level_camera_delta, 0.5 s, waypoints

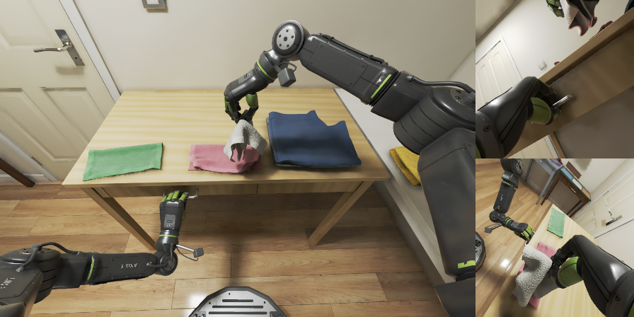R 5 342 436, -1 100 0, -100 -1 2, 4, tips 15 28 124, 21 48 125, 3 48 125, -13 47 122, -28 49 109. L -194 632 369, 5 41 91, -3 91 -41, 0, tips 16 -40 123, 23 -49 124, 3 -45 123, -12 -46 121, -28 -53 109. Base. Head 0 49. Camera 1345, 0 75 66, 100 0 0

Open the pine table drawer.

R500500500500500500496t504535486i497480490m502490494r500500500l500500500 L502496482500500499500t503469484i496513494m501505497r500503498l501503499 B500500500 E500500
